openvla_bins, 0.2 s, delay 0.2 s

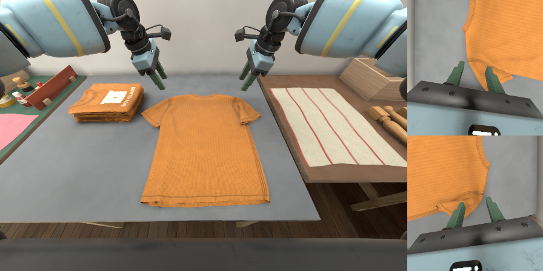R 150 -202 510, -25 45 86, -1 -88 47, 48. L -154 -204 508, 24 45 86, 1 88 -47, 49. Base. Head 0 52. Camera 394, 0 -62 -79

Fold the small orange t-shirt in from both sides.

128 128 127 129 128 128 118 128 128 127 128 127 129 112 128 128 128 128 128
